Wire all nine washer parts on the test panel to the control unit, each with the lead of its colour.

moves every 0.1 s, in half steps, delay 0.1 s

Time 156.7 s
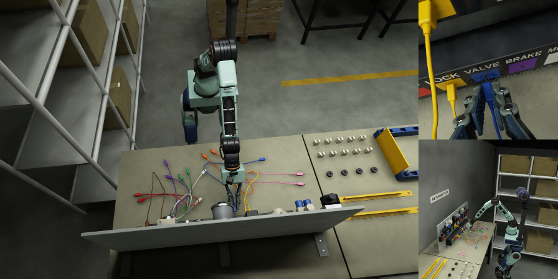C558 R518771332506578438400500491013e507649433

R500516493
R501506487
R503504483
R503502479
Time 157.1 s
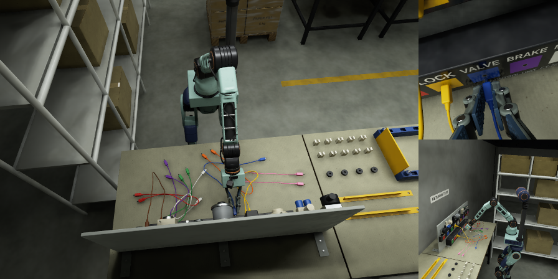C558 R518775329506578438400500491013e508653429

R502498474
R502498470
R503498465
R502498470
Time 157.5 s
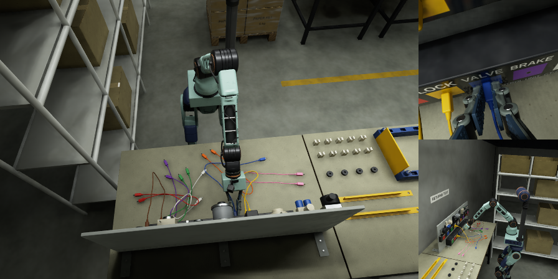C558 R519775326506579439400500491013e508655427

hold
hold
R499498488
R499498503
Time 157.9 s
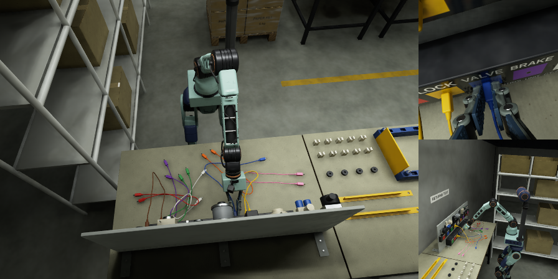C558 R519775326505579439400500491013e508655427

R499498506
R499498506
hold
hold
R499498506500500500521
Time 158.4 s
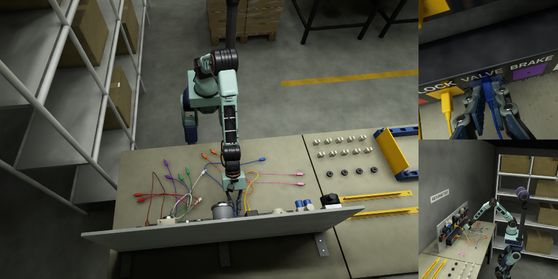C558 R519775326506578437400500491013e508654428

hold
hold
hold
hold
